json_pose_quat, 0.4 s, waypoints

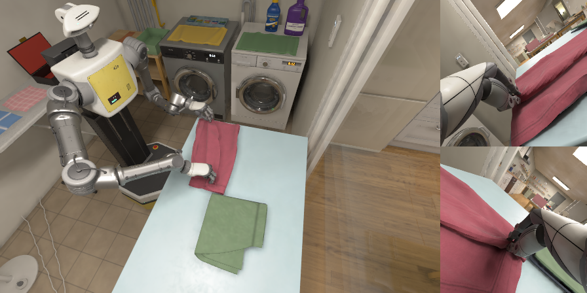R 701 -114 37, 25 12 -96, 87 40 28, 0, tips 17 40 135, 26 56 136, 6 57 137, -12 54 132. L 500 245 36, 53 11 -84, -82 -17 -54, 0, tips 17 -42 134, 25 -55 136, 5 -54 135, -12 -53 131. Base. Camera 1019 -543 986, -30 53 -80, 89 45 -4
{"right": {"position": [0.701, -0.114, 0.037], "rotation": [0.074, 0.534, 0.834, 0.118], "gripper": 0.000, "thumb": [0.017, 0.040, 0.135], "index": [0.026, 0.056, 0.136], "middle": [0.006, 0.057, 0.137], "ring": [-0.012, 0.054, 0.132]}, "left": {"position": [0.500, 0.245, 0.036], "rotation": [0.218, -0.743, 0.607, -0.179], "gripper": 0.000, "thumb": [0.017, -0.042, 0.134], "index": [0.025, -0.055, 0.136], "middle": [0.005, -0.054, 0.135], "ring": [-0.012, -0.053, 0.131]}, "base": [0.000, 0.000, 0.000]}

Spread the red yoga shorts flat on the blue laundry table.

{"right": {"position": [0.699, -0.115, 0.037], "rotation": [0.068, 0.535, 0.835, 0.108], "gripper": 0.046, "thumb": [0.014, 0.019, 0.134], "index": [0.025, 0.082, 0.135], "middle": [0.006, 0.080, 0.135], "ring": [-0.011, 0.079, 0.131]}, "left": {"position": [0.498, 0.244, 0.038], "rotation": [0.198, -0.749, 0.612, -0.162], "gripper": 0.045, "thumb": [0.014, -0.020, 0.134], "index": [0.025, -0.081, 0.135], "middle": [0.006, -0.081, 0.135], "ring": [-0.012, -0.079, 0.132]}}
